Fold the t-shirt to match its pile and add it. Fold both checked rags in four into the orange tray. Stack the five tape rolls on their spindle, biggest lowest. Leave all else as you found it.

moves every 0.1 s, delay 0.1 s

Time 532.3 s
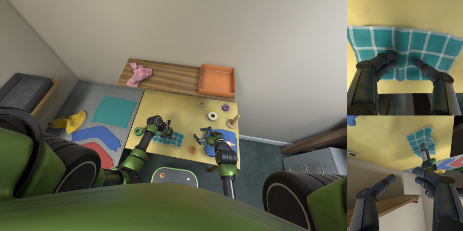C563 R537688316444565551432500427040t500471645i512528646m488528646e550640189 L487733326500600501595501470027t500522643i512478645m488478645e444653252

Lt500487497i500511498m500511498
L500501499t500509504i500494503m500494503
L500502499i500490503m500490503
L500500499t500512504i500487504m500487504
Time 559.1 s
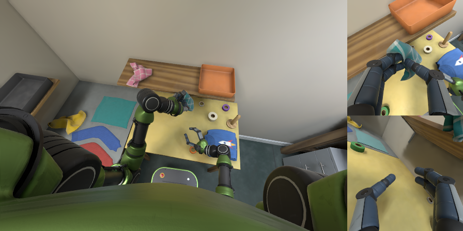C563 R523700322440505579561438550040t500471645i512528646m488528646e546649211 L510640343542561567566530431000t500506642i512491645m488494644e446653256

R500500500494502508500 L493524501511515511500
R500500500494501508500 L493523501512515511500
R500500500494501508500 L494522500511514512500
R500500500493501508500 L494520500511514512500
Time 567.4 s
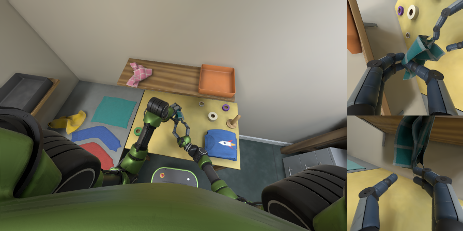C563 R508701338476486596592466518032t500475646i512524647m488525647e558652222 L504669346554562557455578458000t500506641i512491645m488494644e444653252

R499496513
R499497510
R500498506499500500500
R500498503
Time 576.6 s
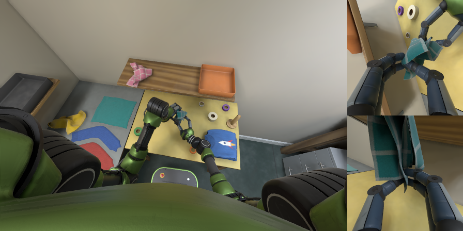C563 R513698348476487596592466519000t500495642i512506644m488505644e556653226 L504669346554562557455578458000t500506641i512491645m488494644e444653251

R504485495494499500500m500489495 L495492497
R506479494492499500500i500487494 L493490496
R507473492489499499500 L491488495
R508468491488500499500t500515492 L490488495
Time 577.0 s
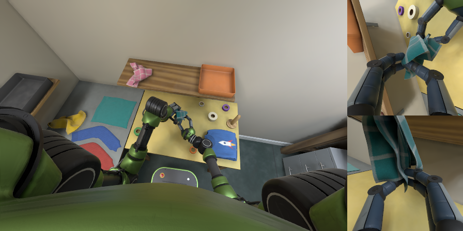C563 R515691346475497597592468523000t500495642i512506644m488505644e556652219 L501666345554562557455579458000t500506641i512491645m488493644e444653251

R508464491487500500500 L490490495
R508463491486500500500 L491493496
R508462491486500500500m500488494 L491495496
R507463491486500500500 L492497496
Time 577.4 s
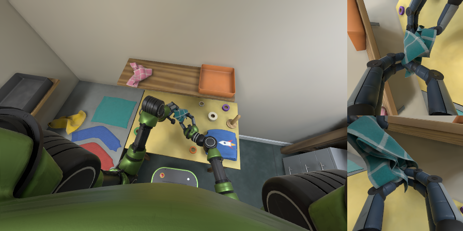C563 R518680343474512596592472528000t500496642i512506644m488505644e556650212 L498664344554562557455578458000t500506641i512491645m488493644e443653250

R506463491486500500500 L492497496
R506463491486500500500 L493498496
R505466491487500500500 L494498496
R504470492489500499500 L495499497
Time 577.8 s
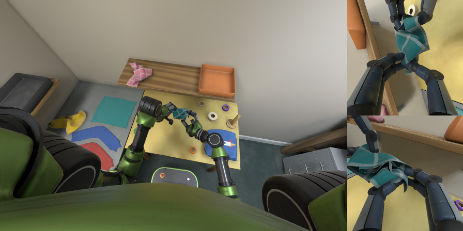C563 R519669340474526593592477532000t500496642i512506644m488505644e556649208 L496663343554562557455578458000t500506641i512491645m488493644e443653249

R503477494492500499500
R502483496494500500500 L498500498
hold
R500495498m500488495
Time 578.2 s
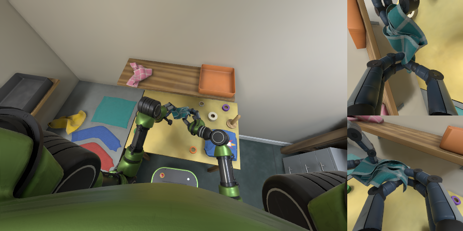C563 R520664339474532591592478534000t500496642i512506644m488505644e555649209 L496663343554562557455578458000t500506641i512491645m488493644e442653248

L499499499
hold
R500499499
hold
Lt500487494i500514494
L499499498t500493497i500509496m500506497
Lt500505502i500498500m500496501
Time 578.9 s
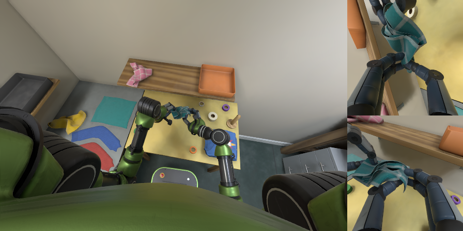C563 R520663339474532591592479534000t500496642i512506645m488505644e555649209 L495663343554562557455578458000t500506641i512491645m488493644e442653248

L498498497t500514504i500491501m500488502
L498497496m500489502
L497496496t500516503i500488501m500487501
L497496496t500508501
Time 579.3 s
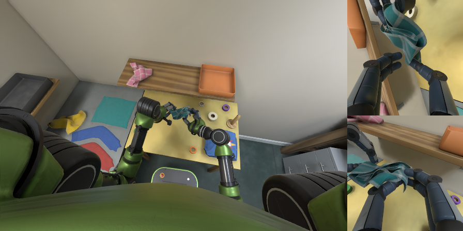C563 R520663339474532591592479534000t500496642i512506645m488505644e555649209 L495662342554562557455578458019t500519645i512483646m488482646e442653247

Li500495500m500495500
Lm500498500
hold
hold
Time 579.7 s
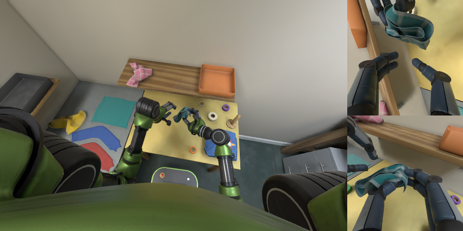C563 R520663339474532591592479534000t500496642i512506645m488505644e555649209 L494662342554562557455578458028t500523645i512478646m488478646e442653247

hold
hold
hold
hold
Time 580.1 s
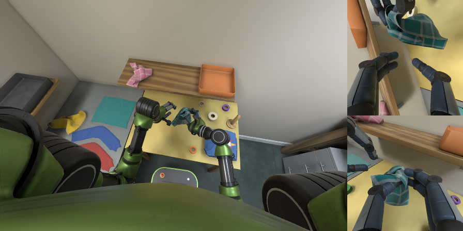C563 R520663339474532591592479534000t500496642i512506645m488505644e555649209 L494662342554562557455578458028t500523645i512478646m488478646e442653247

R500498499 L497500498500499499500
R500497499499500500500 L495501498499498497500t500502500i500498500m500498500
R500496498 L491503497497497494500
R500494498498500500500 L488504496495495491500t500504500i500496500m500496500
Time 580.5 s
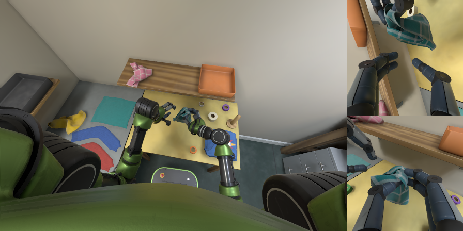C563 R520663339474533591592479534000t500496642i512506645m488505644e555649209 L493662341555561557457579456031t500525645i512477646m488477646e442653246

R501492497497500500500 L484507495493494489500
R501491497497500500500 L481510494492492487500t500504500i500496500m500496500
R501490497497500500500 L481512493492492486500t500504500i500496500m500496500
R501490498497500500500 L481514493492491485500t500504500i500496500m500496500
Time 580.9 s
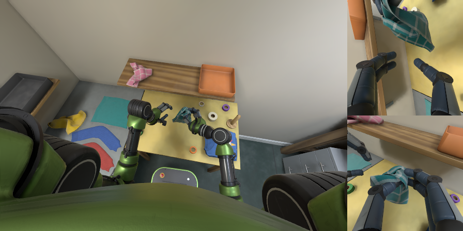C563 R520660339474536590592480535000t500496642i512506645m488505644e555649209 L488665340559558556472580447039t500529646i512473647m488473646e442653241

R501490498497500500500 L483515492491491485500t500504500i500496500m500496500
R502490498497500500500 L484516492491491485500t500504500i500496500m500496500
R502491498497500500500 L487515492491491485500
R501491498497500500500 L489515493491491485500
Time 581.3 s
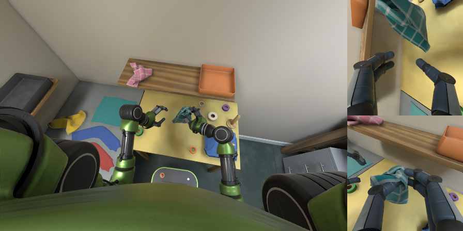C563 R521658338474539588592481535000t500496642i512506645m488505644e555649211 L483670338563554556491577437047t500533645i512468647m488468646e443652235

R501492498 L491512494491491485500
R501494498 L493511495491491485500i500499500m500499500
R501495498499500500500 L494510495492492485500
R500495498499500500500 L495510495491491485500
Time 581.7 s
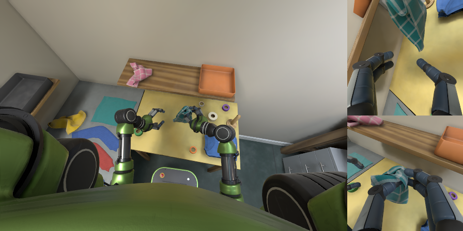C563 R521655338474541587592482536000t500496642i512506645m488505644e555650211 L480674336566548558512569429049t500534645i512467647m488467646e445651232

R500495498498500500500 L495510495491491484500
R500496498 L496510496491491484500
R501496499 L495511496491491485500
R501496499499500500500 L496511495492492485500
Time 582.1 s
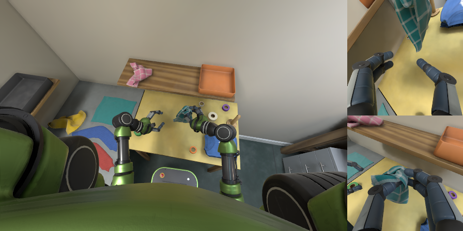C563 R521654338474542587592483536000t500496642i512506645m488505644e555650212 L479678335568543560530558424049t500534645i512467646m488467646e447651230

R501495499498500500500 L496511495492492485500
R500495498 L496512495491491485500
R500495498 L496512495491491485500
R501495498499500500500 L496512495491491485500
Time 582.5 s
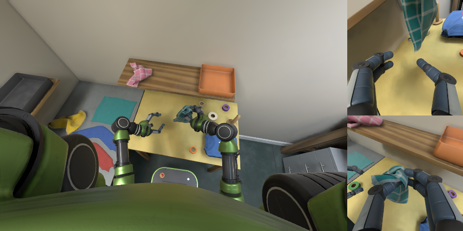C563 R522653337474544586592483536000t500496642i512506645m488505644e554650213 L477681334569538562544546423049t500534645i512467646m488467646e450650229

R501495498 L496513495491491485500
R501495499498500500500 L497513495491491485500
R500496499 L497513495491491485500
R500496499 L497513495491491485500
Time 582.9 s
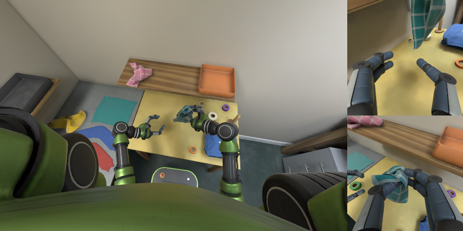C563 R522652337474545585592484537000t500496642i512506645m488505644e554650214 L476685333568533565558529424049t500534645i512467646m488467646e452650228

R501496498499500500500 L497514494491491485500
R501495498499500500500 L498514494492492485500
R501495498 L498513495492492486500
R500496499499500500500 L499511496493493488500
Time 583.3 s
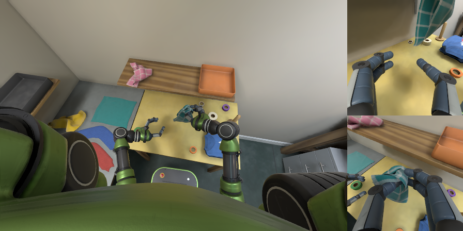C563 R522650337474546585592484537000t500496642i512506645m488505644e554650215 L475690331567528569570509429049t500534645i512467646m488467646e453649227

R500497499 L499509497495495490500
R500498499499500500500 L499506497496496493500
L499504498
hold
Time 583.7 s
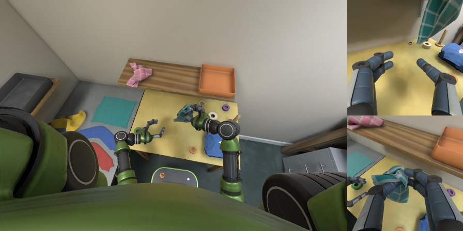C563 R522650337474547584592485537000t500496642i512506645m488505644e554651215 L475692331566526571573501432049t500534645i512467646m488467646e454649227

hold
hold
hold
hold
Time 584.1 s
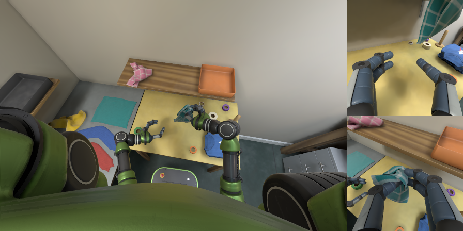C563 R522650337474547584592485537000t500496642i512506645m488505644e554651215 L475692331566526571573500432049t500534645i512467646m488467646e454649227

hold
L501499501501501499500
L501500502503502497500t500499500
L501500505505503495500t500496500i500503500m500503500
L502501508506504493500t500498500i500502500m500502500
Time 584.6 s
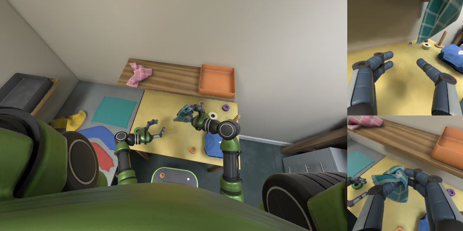C563 R522650337474547584592485537000t500496642i512506645m488505644e554651215 L475692331567523570572500431048t500533645i512467647m488467646e453650229

L502501511508505491500t500495499i500504500m500504500
L503501513509507489500t500499500i500502500m500502500
L503501514510507488500t500497500i500502500m500502500
L503501515511508488500t500500501
